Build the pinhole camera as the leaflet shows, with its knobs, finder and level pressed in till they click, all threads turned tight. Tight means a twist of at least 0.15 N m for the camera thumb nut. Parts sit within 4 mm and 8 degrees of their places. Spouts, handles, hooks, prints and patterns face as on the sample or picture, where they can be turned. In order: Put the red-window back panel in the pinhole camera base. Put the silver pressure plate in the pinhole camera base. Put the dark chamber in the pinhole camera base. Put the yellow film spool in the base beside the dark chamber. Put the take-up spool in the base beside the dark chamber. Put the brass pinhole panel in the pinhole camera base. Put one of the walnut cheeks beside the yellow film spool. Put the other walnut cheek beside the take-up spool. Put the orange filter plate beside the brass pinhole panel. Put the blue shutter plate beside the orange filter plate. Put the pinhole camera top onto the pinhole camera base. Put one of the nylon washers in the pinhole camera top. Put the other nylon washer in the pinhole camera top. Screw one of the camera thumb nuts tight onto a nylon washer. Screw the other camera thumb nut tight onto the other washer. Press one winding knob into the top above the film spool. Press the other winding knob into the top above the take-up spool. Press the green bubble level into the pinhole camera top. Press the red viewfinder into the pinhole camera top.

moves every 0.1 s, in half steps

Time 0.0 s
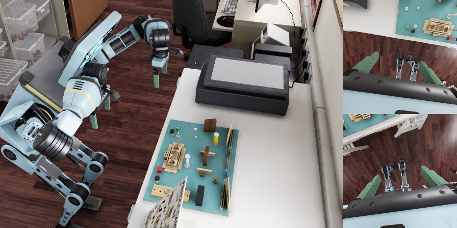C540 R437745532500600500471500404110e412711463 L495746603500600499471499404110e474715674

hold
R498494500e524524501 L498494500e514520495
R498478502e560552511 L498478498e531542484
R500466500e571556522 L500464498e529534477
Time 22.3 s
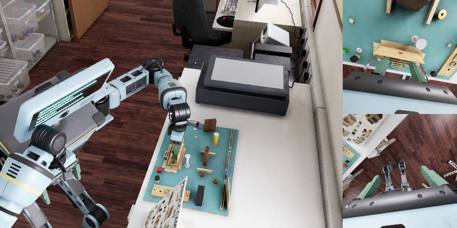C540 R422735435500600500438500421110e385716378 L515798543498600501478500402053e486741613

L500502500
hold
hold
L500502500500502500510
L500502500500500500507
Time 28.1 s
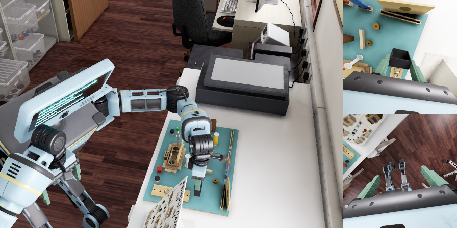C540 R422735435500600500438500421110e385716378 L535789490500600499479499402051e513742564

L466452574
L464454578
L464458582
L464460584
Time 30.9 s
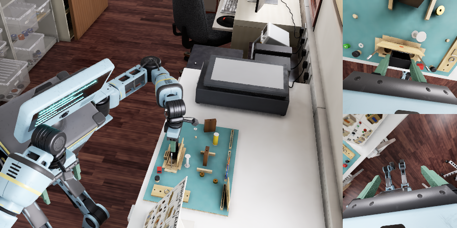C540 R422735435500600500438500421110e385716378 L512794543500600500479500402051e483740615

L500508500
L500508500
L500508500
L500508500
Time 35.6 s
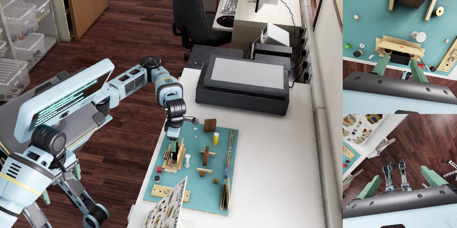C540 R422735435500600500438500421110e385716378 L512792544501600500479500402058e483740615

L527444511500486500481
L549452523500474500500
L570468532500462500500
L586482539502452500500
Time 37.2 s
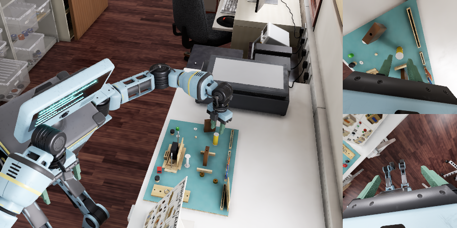C540 R422735435500600500438500421110e385716378 L561790566500600499566500425039e494742605

hold
hold
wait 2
L500514502
L500528502
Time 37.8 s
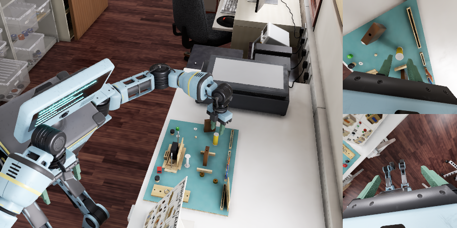C540 R422735435500600500438500421110e385716378 L561793566500600500566500425039e494743605

L500534500
L500530500
L500522500
L498516500
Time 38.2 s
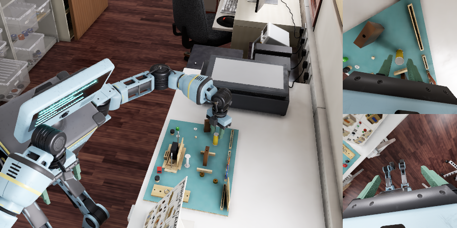C540 R422735435500600500438500421110e385716378 L561798566500600499566500425039e494744605

hold
L500502500
hold
L500500500500500500478
L500500500
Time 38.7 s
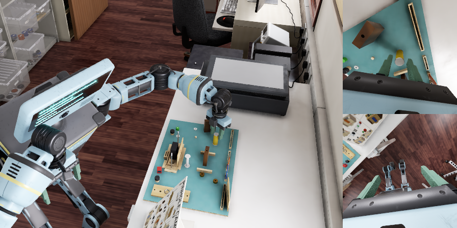C540 R422735435500600500438500421110e385716378 L561799566500600499566500425035e494744605

hold
hold
hold
L500500500500500500493
L500500500500500500504
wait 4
L498486500
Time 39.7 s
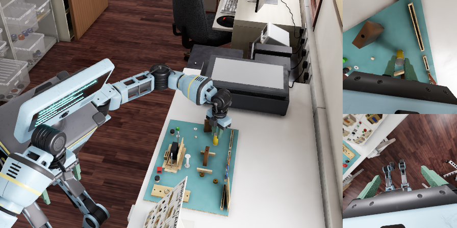C540 R422735435500600500438500421110e385716378 L561799566500600500566500425023e494744605

L494472498500496500500
L480460495500490498500
L462452490500486500500
L445446485500480500500
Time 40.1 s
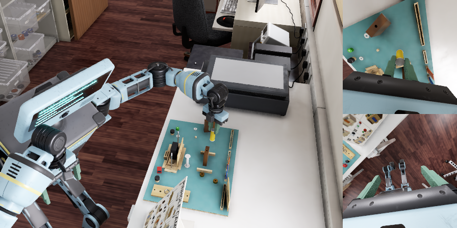C540 R422735435500600500438500421110e385716378 L555789564500600500572499430023e492742607

L433442483500474500500
L423442482500470500500
L417444480500468502500
L415448478500466502500
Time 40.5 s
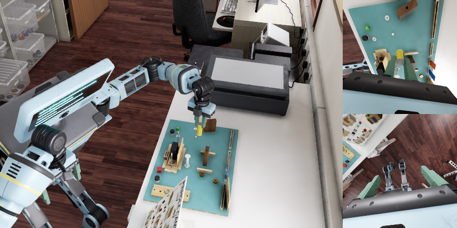C540 R422735435500600500438500421110e385716378 L538777560501600500586499449023e485739614

L413456477500466502500e479496519
L415468480500468502500e479500519
L423480480500470502500e483502515
L433500483500474502500
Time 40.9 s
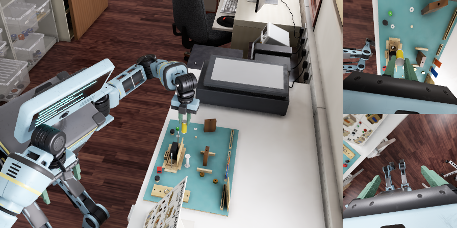C540 R422735435500600500438500421110e385716378 L520771556501600500595499470023e480738617

L447524485500478502500
L466546490498486502500
L484560497498494500500
L494564500
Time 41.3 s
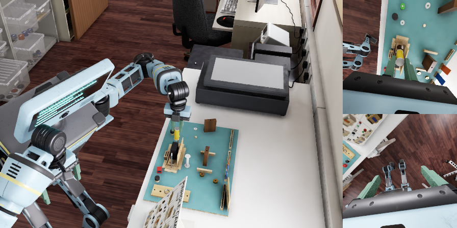C540 R422735435500600500438500421110e385716378 L514782554500600500598500478023e476738620

L498558500
L500546500
L500536500
L500524500
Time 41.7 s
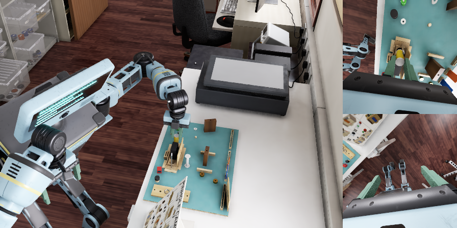C540 R422735435500600500438500421110e385716378 L514791554500600500598500478023e475738621

L500514500
L500506500
hold
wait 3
L500502500
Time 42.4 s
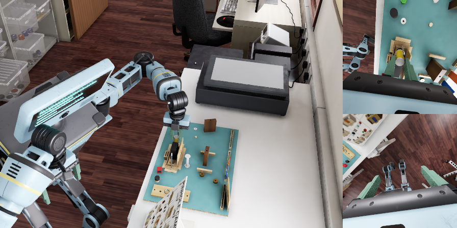C540 R422735435500600500438500421110e385716378 L514792554501600500598499478023e475738621

L500502500502500500500
L500504500
L500506498
L500510500
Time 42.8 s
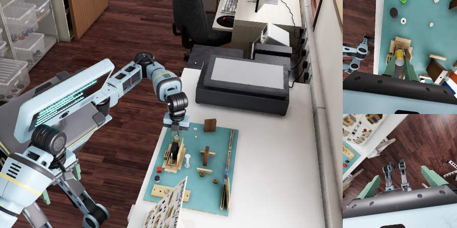C540 R422735435500600500438500421110e385716378 L514794554500600501598500478023e476738621

L500510500
L500508500
L500508500
L500508500
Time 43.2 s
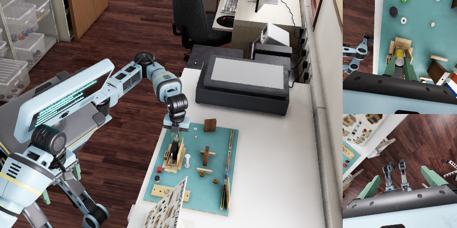C540 R422735435500600500438500421110e385716378 L514796554501600501598500478023e476738621

L500508500
L500510500
L500510500
L500508500
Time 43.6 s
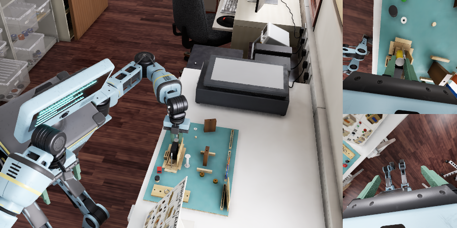C540 R422735435500600500438500421110e385716378 L514798554500600501598500478023e476738621

hold
hold
L500500500
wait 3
L500500500500500500510
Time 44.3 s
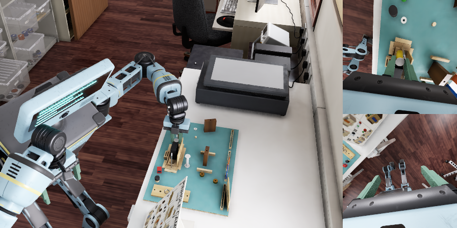C540 R422735435500600500438500421110e385716378 L514798554501600501598500478023e476738621

L500500500500500500503
L500494500
L500478500
L502462498
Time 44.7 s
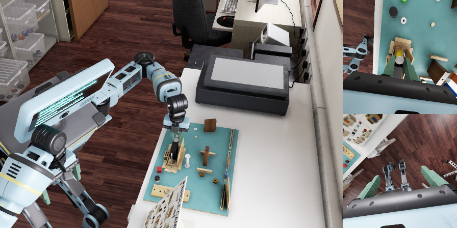C540 R422735435500600500438500421110e385716378 L514794554501600501598500478026e476737621

L506454492
L511458481
L520470461
L529484443500498500514
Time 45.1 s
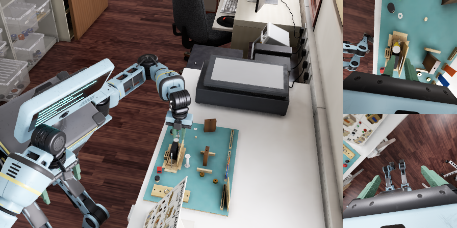C540 R422735435500600500438500421110e385716378 L517786548501600500598500479027e481738617

L533496436
L531502440500498500500
L529508445
L524512455
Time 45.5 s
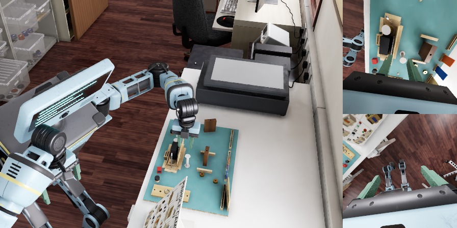C540 R422735435500600500438500421110e385716378 L524787535500600500598500480040e493742606

L518514467
L511514477
L507514488
L502510494498500500500
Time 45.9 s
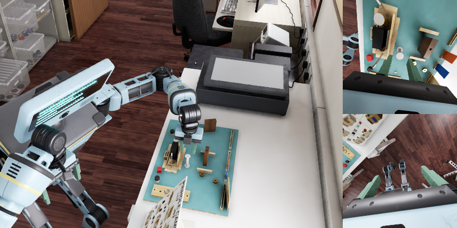C540 R422735435500600500438500421110e385716378 L526790531500600500598500480040e497744602

L500506498
hold
hold
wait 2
L500512500
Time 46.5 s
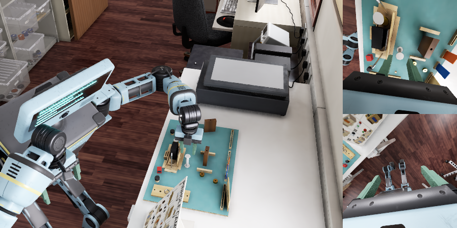C540 R422735435500600500438500421110e385716378 L526791531500600500598500480040e497744602

L500524500
L500530500
L500528500
L500520500
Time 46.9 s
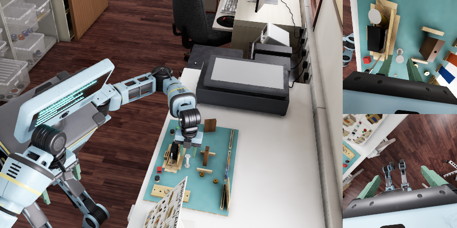C540 R422735435500600500438500421110e385716378 L526796531500600500598500480040e496745602

L500514500
L500508500
hold
hold
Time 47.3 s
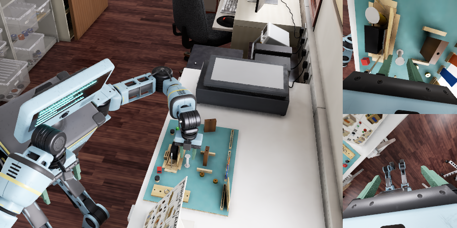C540 R422735435500600500438500421110e385716378 L526798531500600500598500480040e496745602

L500500500500500500478
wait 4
L500500500500500500493
hold
hold
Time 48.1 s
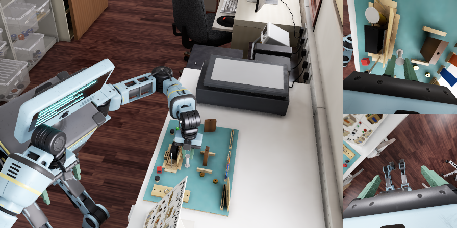C540 R422735435500600500438500421110e385716378 L526798531500600500598500480023e496745602

L500486500500500500504
L502468500
L500452500
L498440500
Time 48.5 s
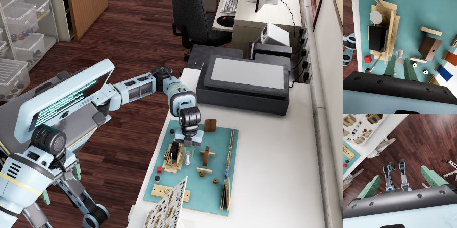C540 R422735435500600500438500421110e385716378 L526794531500600500598500480023e496744602

L486428501
L472424503e500480504
L456436506
L444454507502502500500
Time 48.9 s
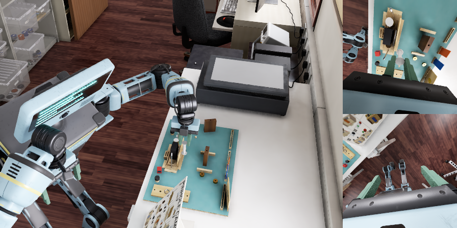C540 R422735435500600500438500421110e385716378 L520777531501600499598499480023e496741603

L442478507
L448500507
L466528504
L486550501
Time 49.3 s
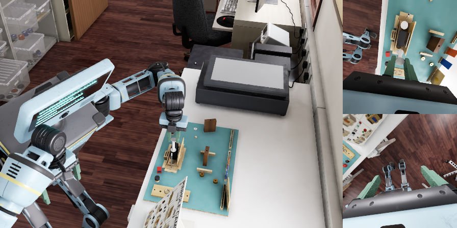C540 R422735435500600500438500421110e385716378 L510777533501600500598499479023e493740606

L496560500
L498558500
L500548500498502500500
L500538500
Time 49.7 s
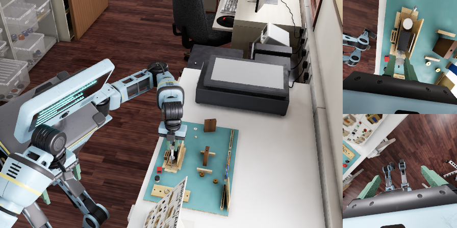C540 R422735435500600500438500421110e385716378 L509789533500600500598500478023e492742607

L500526500
L500516500
hold
hold
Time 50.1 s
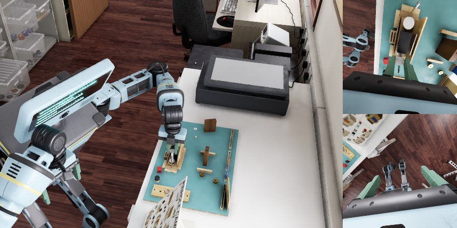C540 R422735435500600500438500421110e385716378 L509793533500600500598500478023e491742608

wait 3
L500502500
L500504500
L500506500
L500508500
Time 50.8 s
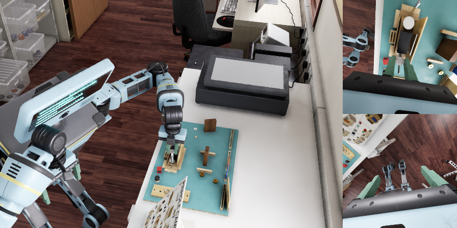C540 R422735435500600500438500421110e385716378 L509793533500600500598500478023e491742608

L500508500
L500508500
L500510500
L500510500
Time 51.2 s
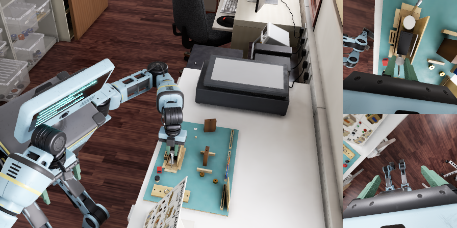C540 R422735435500600500438500421110e385716378 L509795533500600500598500478023e491742608

L500508500
L500508500
L500506500
hold
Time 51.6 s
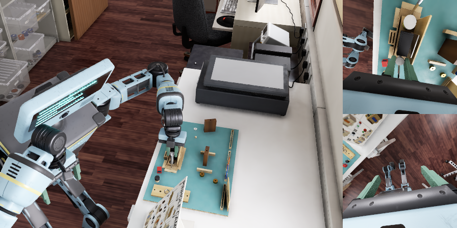C540 R422735435500600500438500421110e385716378 L509797533500600500598500478023e491743608

L500502500
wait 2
L500502500500500500510
L500502500500500500503
L500492500
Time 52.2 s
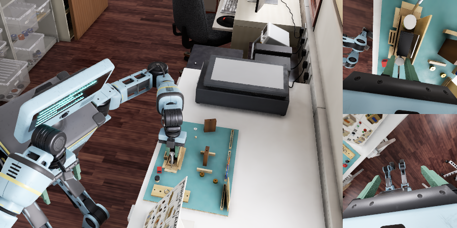C540 R422735435500600500438500421110e385716378 L509797533500600500598500478026e491743608

L500474500
L502458498
L506448494
L517452483500498500494
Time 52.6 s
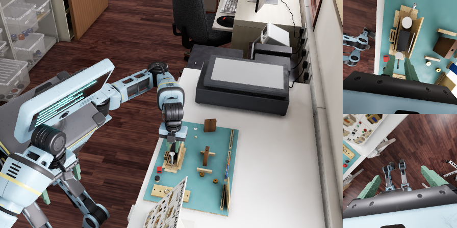C540 R422735435500600500438500421110e385716378 L510788532501600500598499478020e492742607

L532464466
L547476450500496500500e545500442
L559484439500496500500
L566488431500496500500
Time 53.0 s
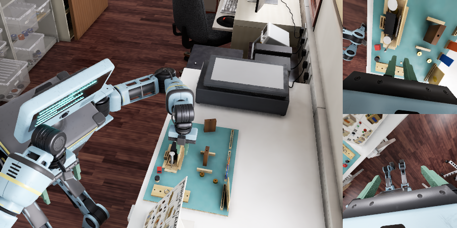C540 R422735435500600500438500421110e385716378 L521783521500600499598500481020e501742596

L568494427500496500500
L570498428500494498500
L570502428500494498500
L570504428500496498500
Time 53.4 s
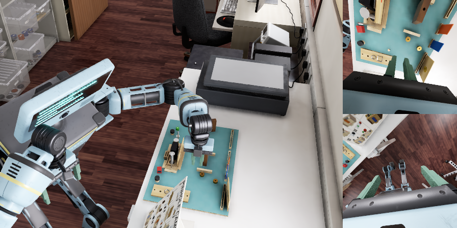C540 R422735435500600500438500421110e385716378 L536782505499600500599501485020e510744578

L570506428500496498500
L568508429500496498500e519494413
L568510431500496498500
L563510435498496498500
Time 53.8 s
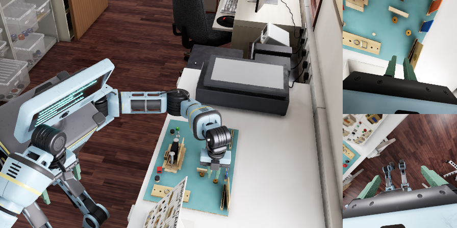C540 R422735435500600500438500421110e385716378 L550784489499600500599501488020e514744558

L557512441498496498500
L551512449
L544512456500498498500
L536512466500496498500
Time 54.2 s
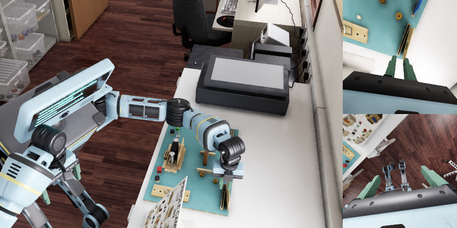C540 R422735435500600500438500421110e385716378 L561786479499600500600501490020e514743540

L527514473
L521514481
L513512489
L506508494
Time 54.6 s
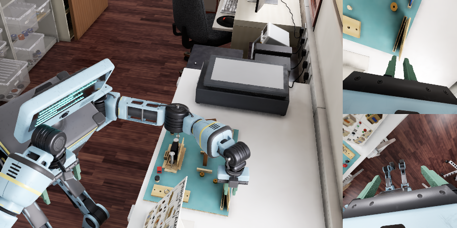C540 R422735435500600500438500421110e385716378 L564789475500600500600500491020e512743532

hold
hold
hold
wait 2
L502512502
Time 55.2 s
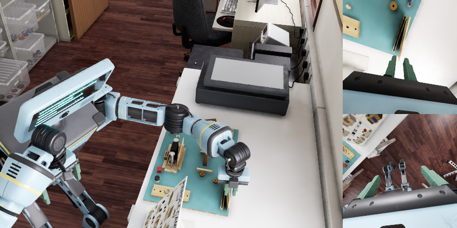C540 R422735435500600500438500421110e385716378 L564790475500600500600500491020e512743531

L502522502
L502526500
L502524498
L500518500
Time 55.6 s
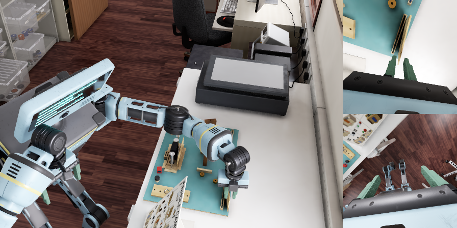C540 R422735435500600500438500421110e385716378 L565795475500600500600500491020e512745531

L500512500
L500506500500498500500
hold
hold
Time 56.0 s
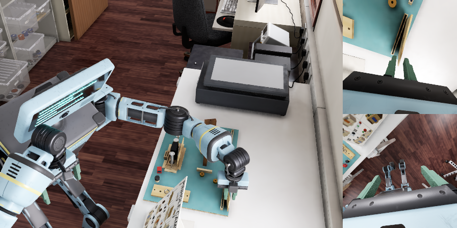C540 R422735435500600500438500421110e385716378 L565796475500600500600500492020e512746531

L500500500500500500480
hold
hold
hold
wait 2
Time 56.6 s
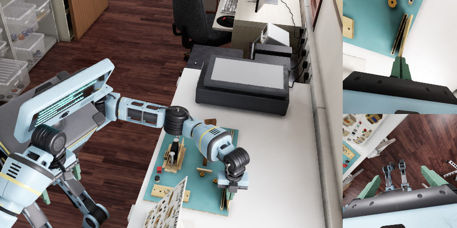C540 R422735435500600500438500421110e385716378 L565796475500600500600500492003e512746531

L500486500
L498470502
L487458513500502500500
L475456527
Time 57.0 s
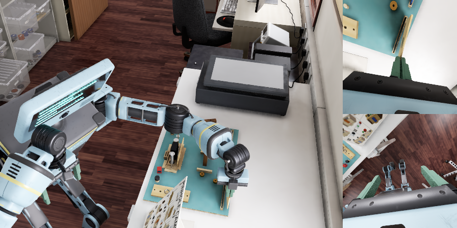C540 R422735434500600500438500421110e385716378 L564791476500600500600500492003e513744534

L458458544500502502500
L441462557500504502500
L430464566500504502500
L428464568500504502500
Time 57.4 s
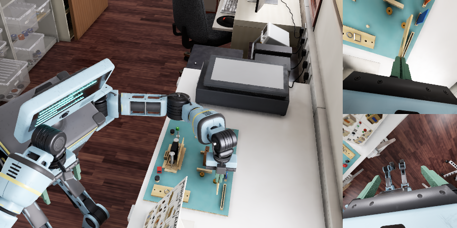C540 R422735435500600500438500421110e385716378 L552782488500600499599499489003e514743553

L428466570502504504500
L426468572502506504500
L424470572
L424470572500504502500e476488585
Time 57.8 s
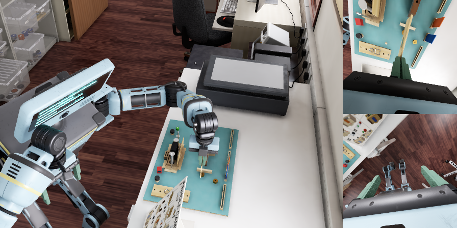C540 R422735435500600500438500421110e385716378 L536775503500600500599500486003e511742572

L426474572502506502500e474486577
L426476572502506502500e468486578
L424480572500504504500e464490574
L426482570500504504500
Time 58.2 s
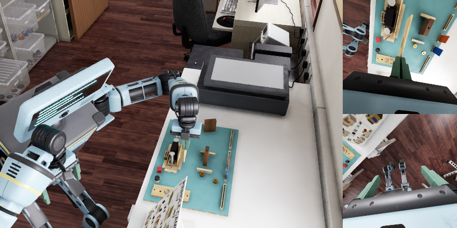C540 R422735435500600500438500421110e385716378 L522770517500600500598500482003e504739590

L432490567502504502500
L441496559502504502500
L449510549500504502500
L462526538
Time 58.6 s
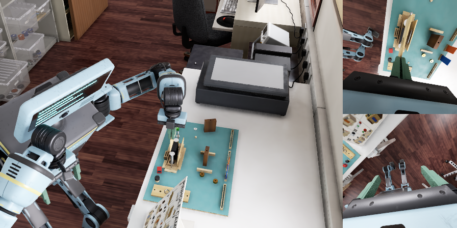C540 R422735435500600500438500421110e385716378 L507769532499600500598501479003e495739603

L479546521500502502500
L492562506
L500566500
L502560500
